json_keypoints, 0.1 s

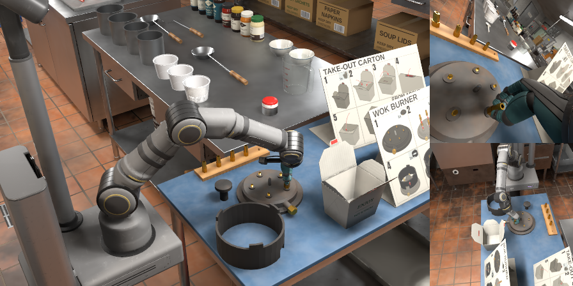R 557 -63 953, -4 -2 -100, 69 73 -4, 7, tips 12 28 104, 20 47 105, 5 48 105. Base. Camera -234 -1020 1906, 42 72 -55, 85 -53 -5
{"arm": {"points": [560.9, -61.1, 1072.8, 547.2, -73.3, 953.4, 566.0, -53.4, 952.4], "thumb": [11.9, 27.5, 104.3], "index": [20.4, 46.6, 105.3], "middle": [5.1, 48.4, 104.9]}, "base": [0.0, 0.0, 0.000]}

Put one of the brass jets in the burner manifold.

{"arm": {"points": [572.3, -61.9, 1071.0, 546.7, -65.1, 953.4, 566.3, -62.2, 950.7], "thumb": [14.3, 35.8, 102.2], "index": [18.6, 41.4, 103.6], "middle": [4.9, 45.0, 103.5]}, "base": [0.1, 0.0, 0.000]}
